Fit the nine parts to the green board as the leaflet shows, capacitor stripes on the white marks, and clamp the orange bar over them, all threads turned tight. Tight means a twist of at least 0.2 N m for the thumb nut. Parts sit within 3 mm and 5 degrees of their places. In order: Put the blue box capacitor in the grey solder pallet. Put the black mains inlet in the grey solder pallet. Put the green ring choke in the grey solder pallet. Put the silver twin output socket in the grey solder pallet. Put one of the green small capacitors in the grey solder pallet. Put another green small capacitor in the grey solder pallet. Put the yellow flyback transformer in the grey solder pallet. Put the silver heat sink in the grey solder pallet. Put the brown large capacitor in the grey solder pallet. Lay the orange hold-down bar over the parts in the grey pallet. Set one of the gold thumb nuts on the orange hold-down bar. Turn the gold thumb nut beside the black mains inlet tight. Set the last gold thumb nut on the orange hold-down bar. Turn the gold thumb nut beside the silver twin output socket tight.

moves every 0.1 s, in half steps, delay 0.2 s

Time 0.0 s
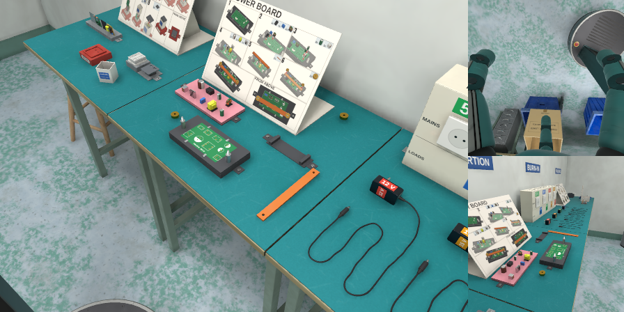C545 R332631439494600504522505403147t500416653i573542653m427542653e376610378

hold
R527504514498512501500t500506500i495497500m505497500
R565508535497530504500t500512500i490494500m510494500
R594512549495542504500t500511500i490494500m510494500
R604514551494546505500t500509500i491495500m509495500
R605514545494546505500t500506500i491495500m509495500
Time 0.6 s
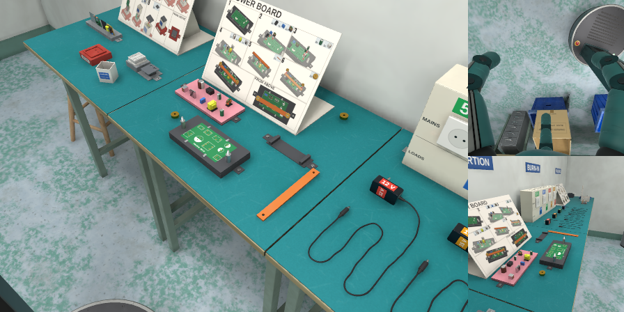C545 R343633445493600503504503400130t500427653i563537653m437537653e381611380

R606514538496546506500t500505500i491495500m509495500
R608514531498546505500t500505500i491495500m509495500
R608512527497546504500t500507500i491495500m509495500
R609512524497546504500t500508500i491495500m509495500
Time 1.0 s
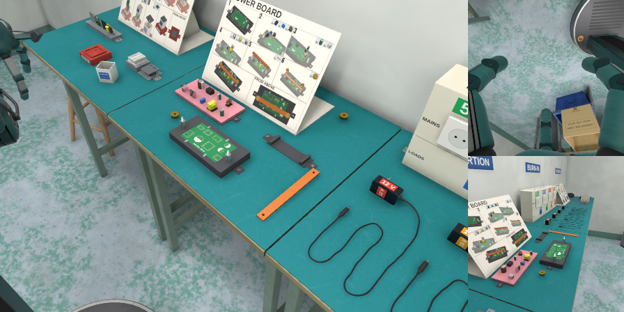C545 R365636453488599502470499404109t500434653i553531653m447531653e389612383

R612512518500548504500t500508500i490494500m510494500
R612512511500548504500t500508500i490494500m510494500
R611512505499546503500t500508500i490494500m510494500
R613512500499546503500t500508500i489494500m511494500
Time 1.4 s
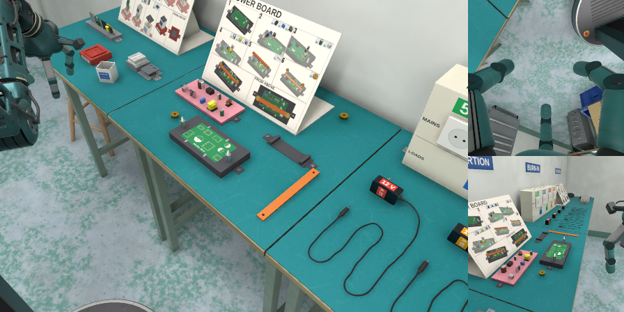C545 R388638457486599506440496420085t500444653i542524653m458524653e398613384

R613512495500548504500t500509500i489494500m511494500
R612512489502548504500t500512500i489494500m511494500
R611512483501548502500t500512500i489493500m511493500
R609512477501548502500t500513499i489494499m511494499
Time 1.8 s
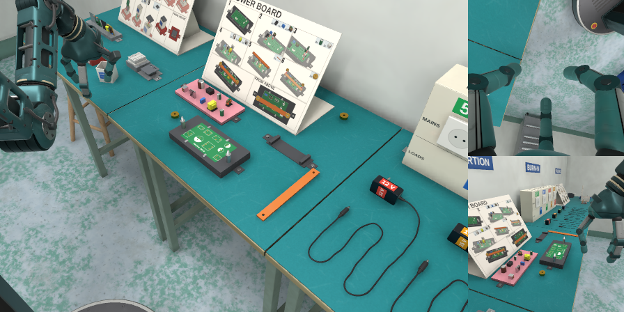C545 R412641457485598511416493445058t500456653i529517653m471517653e406614383

R608510471502548504500t500513499i494497499m506497499
R607510465501546502500t500513500i496498500m504498500
R606510461501546502500t500506500i499499500m501499500
R603512456503548501500t500507497i487492495m513492495
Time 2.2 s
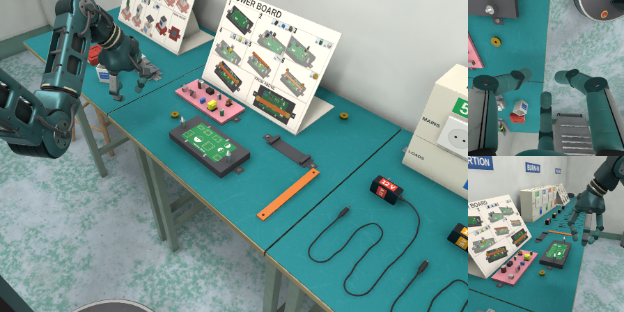C545 R435643451487598517403491477032t500472652i520512652m480512652e413615380

R600512450503548501500t500502500i499499500m501499500
R597510443503548501500t500505498i494497497m506497497
R592508441502548499500t500513495i487492492m513492492
R588510434502548499500t500501501i504502502m496502502
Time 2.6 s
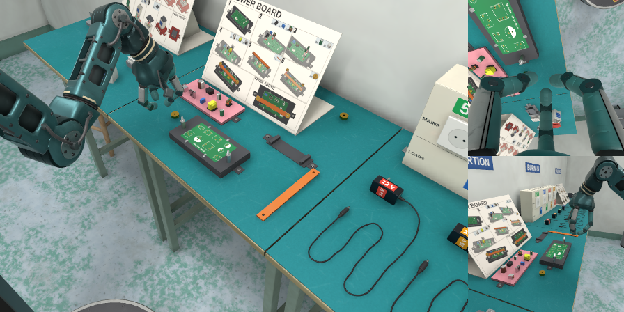C545 R457646441492597522401489512020t500478651i514508651m486508651e419616376

R586510429502546499500t500501500i499500500m501499500
R582510426502546499500t500494504i511506505m489506505
R579508423502548499500
R573510417501548497500t500497502
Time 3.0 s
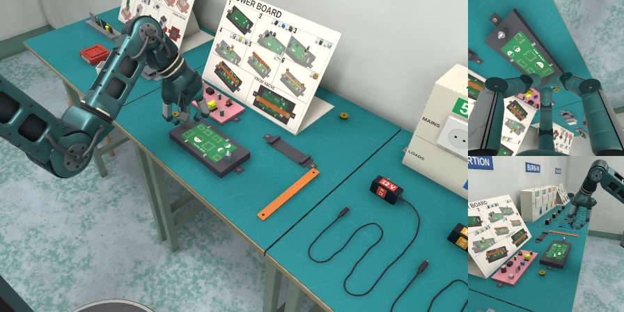C545 R475648426500597526411488544014t500482651i512507650m488507650e424617371

R569510412501548497500
R563508408503546496500
R559508406503546496500
R553508402500548496500
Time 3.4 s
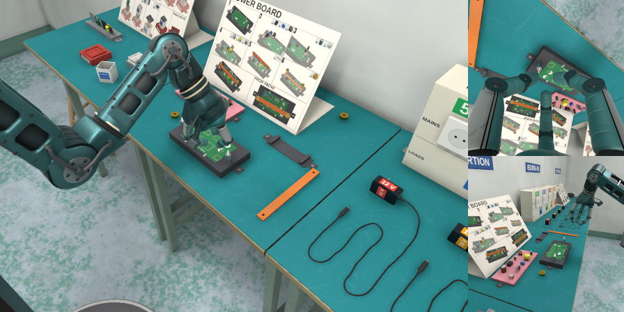C545 R490650408510596526431488572025t500479653i518510652m482511652e427617365

R548508400500548496500
R541508399500546496500
R535508397500546496500
R529506393498546496500
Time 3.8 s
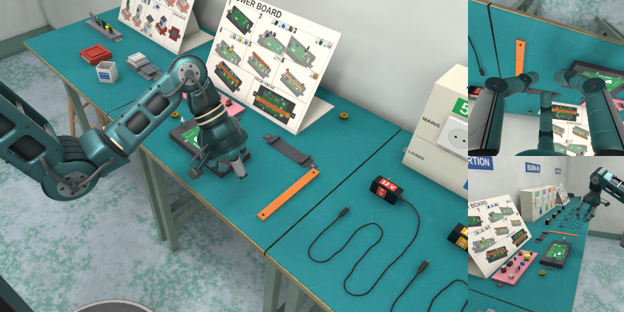C545 R501651387521595522459488591025t500479653i518511652m482511652e428618359

R524506391498546496500
R518506392500546496500
R511508391499546494500
R505506389497546495500
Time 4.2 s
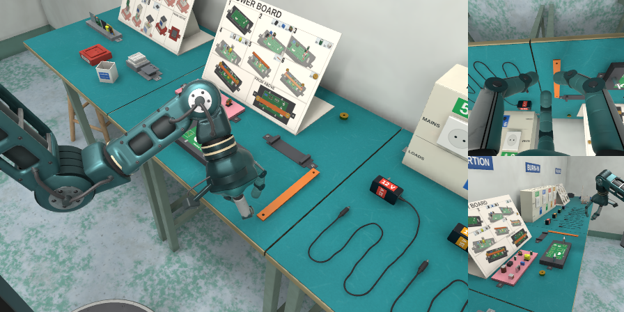C545 R507653364530595514491488599025t500479653i518511652m482511652e429619354

R499506390496546495500
R493506391496546495500
R484506390496546495500
R477504391496546495500
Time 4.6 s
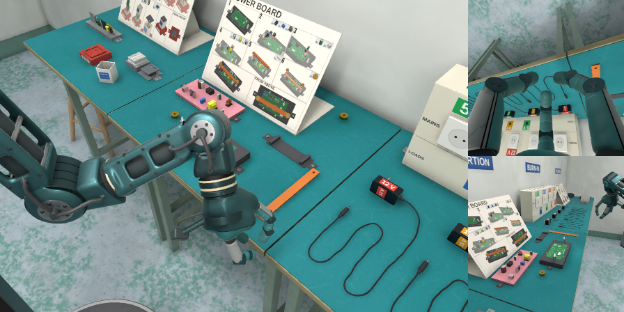C545 R507654340536593501524490597025t500479653i518511652m482511652e428619349

R472504394496546495500
R466504395496546495500
R460504397496546495500
R469502424496534495500
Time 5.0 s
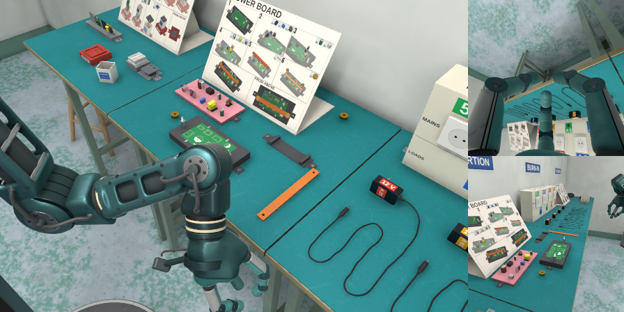C545 R501655317537592487554490583025t500479653i518511652m482511652e426620344

R484502466
R497500495
R501500502498500501500
hold
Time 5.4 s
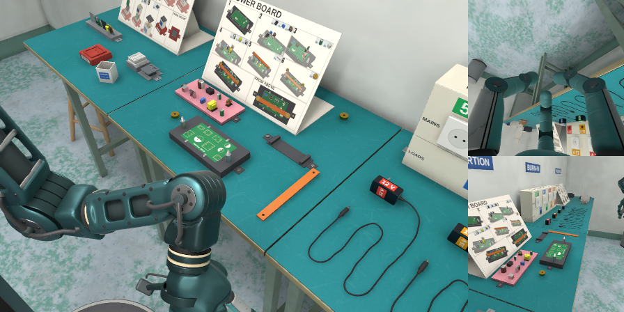C545 R497655306536591480566490574025t500479653i518511652m482511652e425620342

R487500477497512499500
R465502439496530497500
R463502436496530497500
R479502466
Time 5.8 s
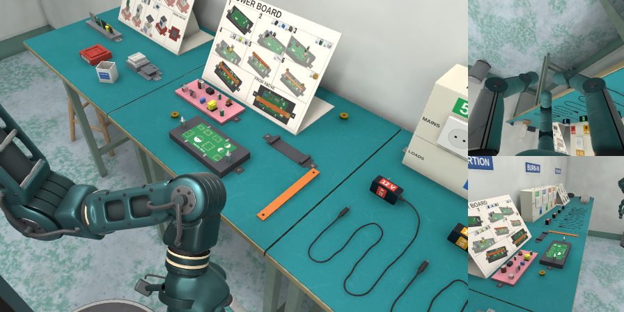C545 R494655301535590475573491568025t500479653i518511652m482511652e424620341

R494500492
hold
hold
hold
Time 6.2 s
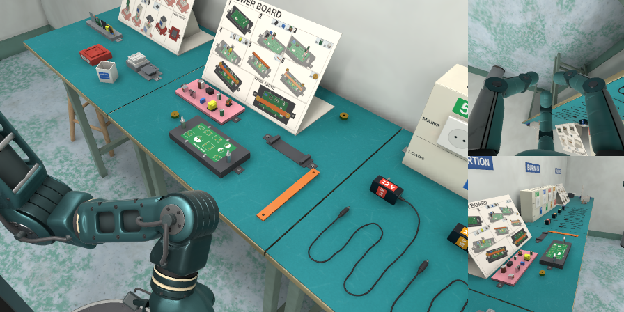C545 R491656296534590472577491563025t500479653i518511652m482511652e424620341

hold
B500500505
B500500513
B500500523
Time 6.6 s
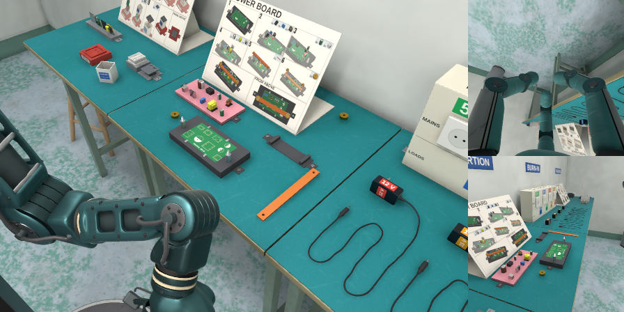C545 R491656296534590472577491563025t500479653i518511652m482511652e424620341

B500500532
R501500502 B500500541
R501500502 B500500548
B500500556
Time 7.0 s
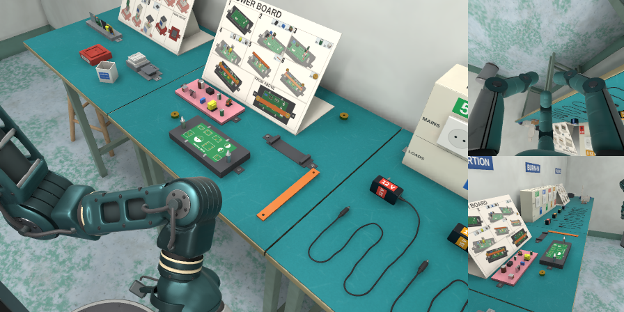C545 R494656306536590475571491570025t500479653i518511652m482511652e424620344

R499500503 B500500562
B500500568
B500500573
B500500578
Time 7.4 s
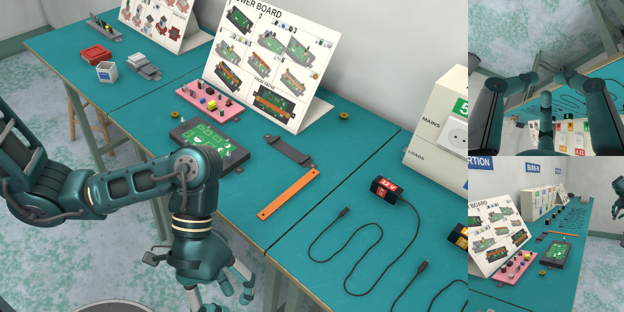C545 R498656326540590482558491581025t500479653i518511652m482511652e422620350

B500500581
B500500583
B500500585
B500500585
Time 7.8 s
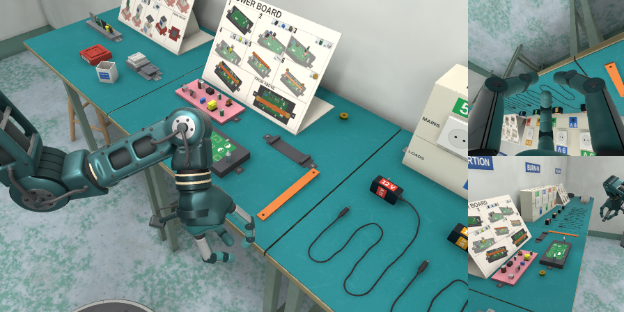C545 R498656352543590491537491592025t500479653i518511652m482511652e418620358

B500500584
B500500583
B500500580
B500500577
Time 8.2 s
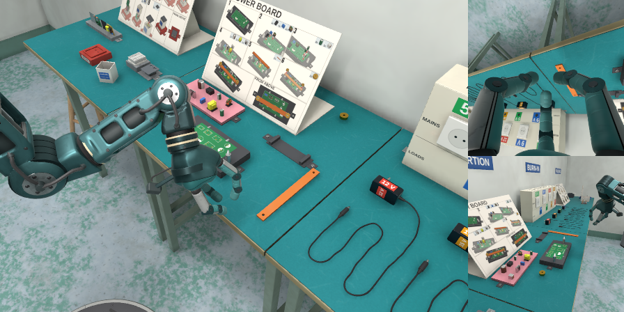C545 R492656379544590502513491599025t500479653i518511652m482511652e412620365

B500500572
B500500567
B500500560
B500500554
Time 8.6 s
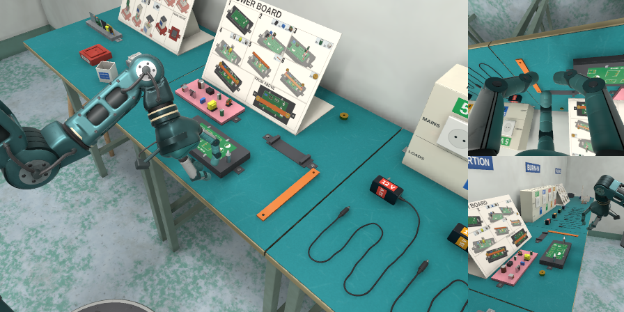C545 R480656400542590511492491599025t500479653i518511652m482511652e406620370

B500500546
R502500499 B500500538
B500500530
B500500521
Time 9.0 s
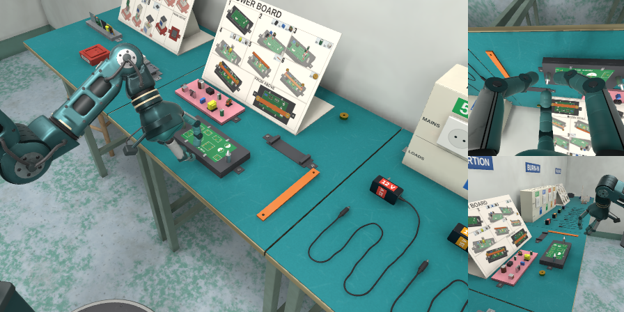C545 R471656413540590517478491597025t500479653i518511652m482511652e401620373

B500500511
R502500499 B502500503
B510500500
R500500500 B521500500
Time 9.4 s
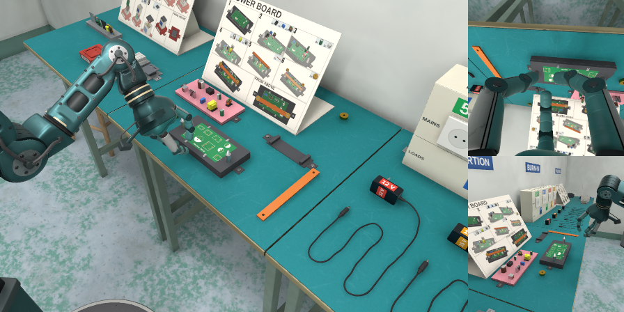C545 R468656416540590519474491596025t500479653i518511652m482511652e400620373

B533500500
B543500500
B552500500
B560500501
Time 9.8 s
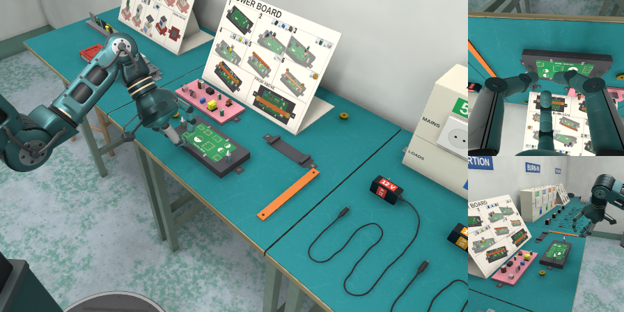C545 R469655428540590519474491596025t500479653i518511652m482511652e401620386

B565500501
B567500501
B567500501
B566500501
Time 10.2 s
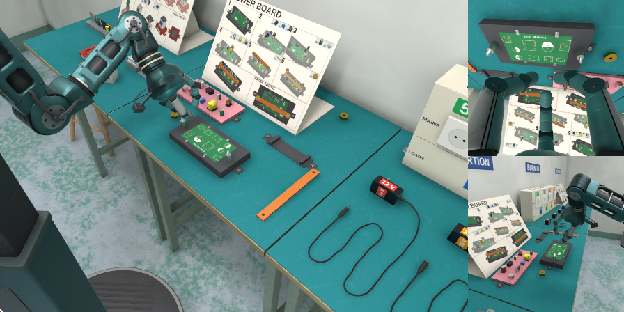C545 R470656455540590519474491596025t500479653i518511652m482511652e402620412

B563500501
B556500501
B548500501
B539500500
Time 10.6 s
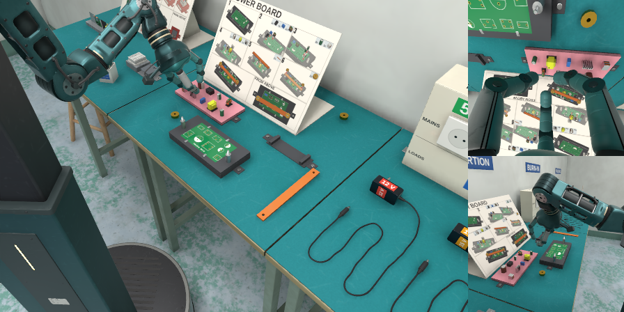C545 R471656482539590519474491596025t500479653i518511652m482511652e403620439

B528500500
B515500500
hold
hold
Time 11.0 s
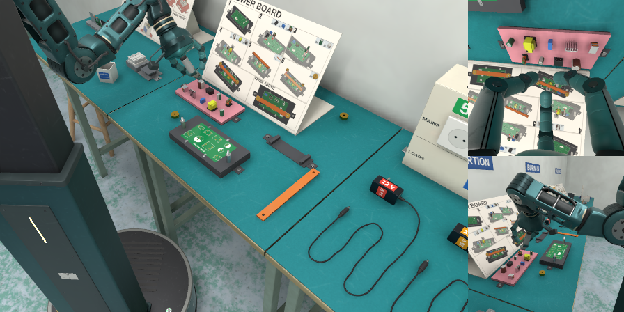C545 R472656495539590519474492596025t500479653i518511652m482511652e404620451

hold
hold
hold
hold
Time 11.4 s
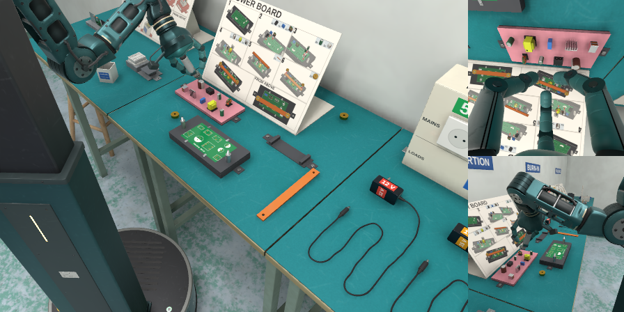C545 R471655494539590519474491596025t500479653i518511652m482511652e404620451

hold
hold
hold
hold
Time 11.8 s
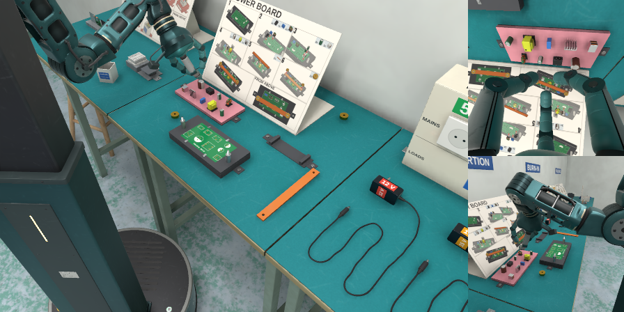C545 R472656494539590519474491596025t500479653i518511652m482511652e404620451

R502500499 B500500502
R504500498500502500500 B500500504
R505500496 B500500507
R506500493500502500500 B500500509
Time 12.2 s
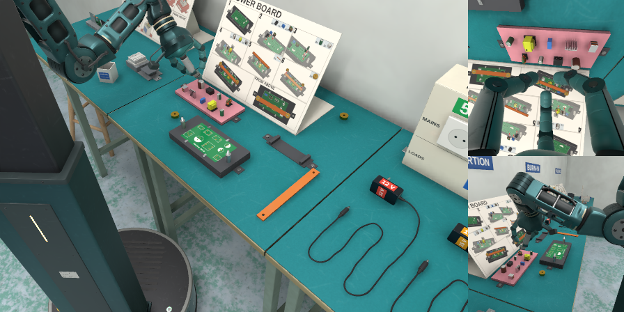C545 R472656494539590519474491596025t500479653i518511652m482511652e404620451

R506500493500502500500 B500500511
R507500492500504500500 B500500513
R511500490500504500500 B500500515
R512500488500504500500 B500500516
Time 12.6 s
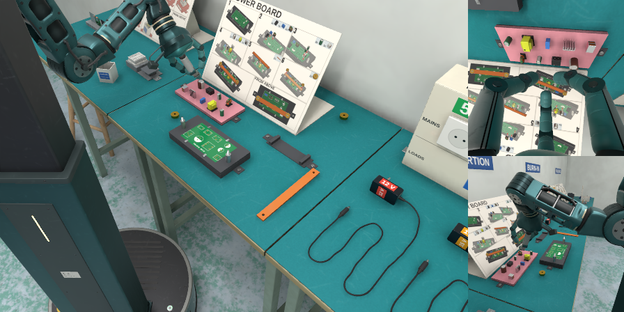C545 R471656495539590520473491596025t500479653i518511652m482511652e403620452

R515500484500506500500 B500500518
R516500483500506500500 B500500519
R517500481500506500500 B500500521
R521500479500508500500 B500500522
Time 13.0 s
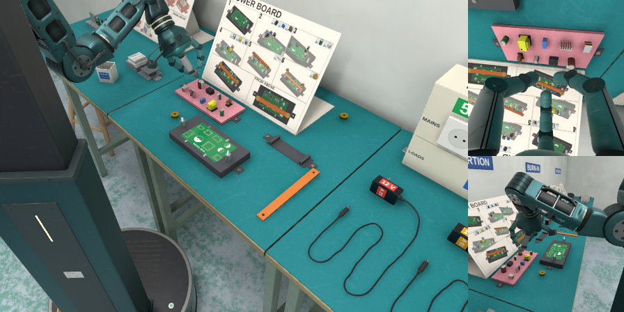C545 R470656496539590520471491595025t500479653i518511652m482511652e402620452

R523500478500508500500 B500500523
R523500478499508498500 B500500523
R524500475499508498500 B500500524
R526498475500510500500 B500500525
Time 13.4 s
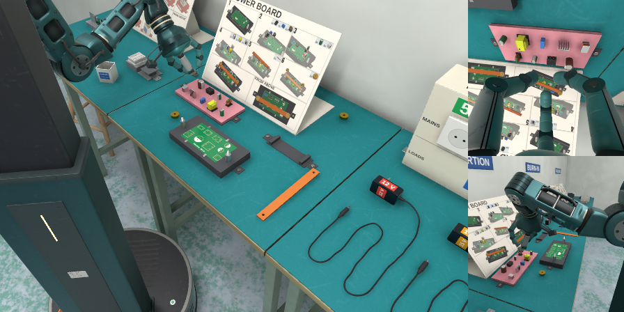C545 R469656497539590521470491595025t500479653i518511652m482511652e401620452

R526498475500510500500 B500500525
R526500475500510500500 B500500525
R525500473500510500500 B500500524
R527500474500510500500 B500500524
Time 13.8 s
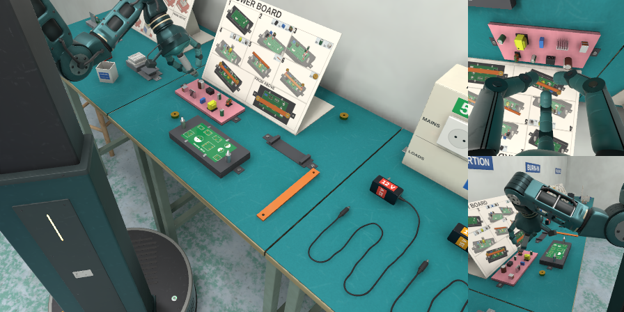C545 R469656497539590521470491595025t500479653i518511652m482511652e401620453

R527500474500510500500 B500500523
R526500475499510498500 B500500522
R524500475499510498500 B500500521
R524500475500510500500 B500500520
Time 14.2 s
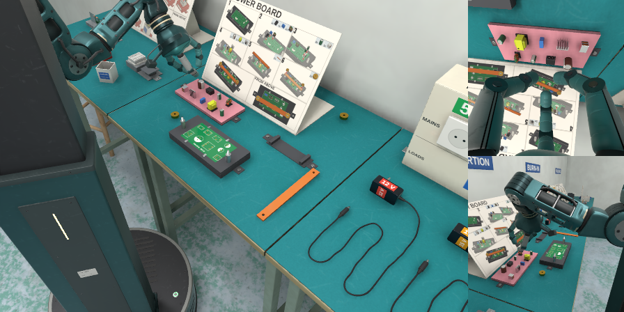C545 R469656497539590521470491595025t500479653i518511652m482511652e400619453

R522500476500508500500 B500500519
R523498478500508500500 B500500517
R521498479500508500500 B500500516
R518500483500506500500 B500500513
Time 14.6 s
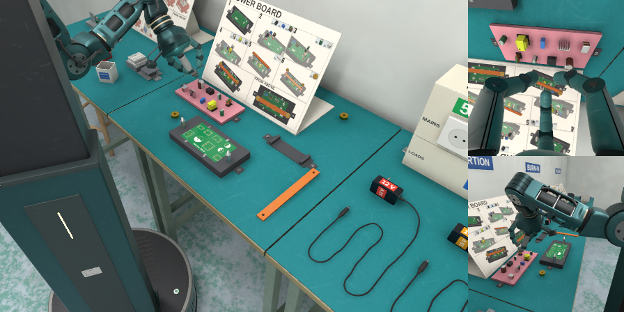C545 R469656497539590521471491595025t500479653i518511652m482511652e400619453

R516500483498506501500 B500500512
R515500484497506499500 B500500509
R513500485499506498500 B500500507
R510500489 B500500505
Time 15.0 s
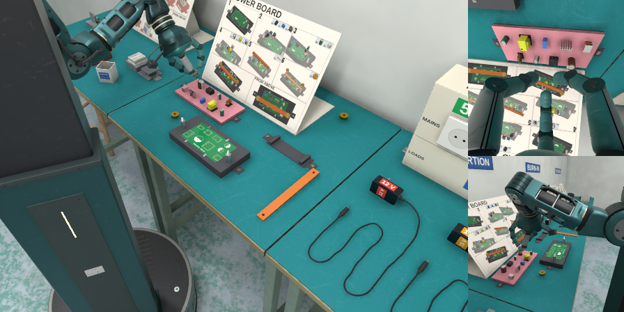C545 R470656496539590520472491596025t500479653i518511652m482511652e400619454

R507500492500502500500
R506500493500502500500
R506500495
R505500496500502500500
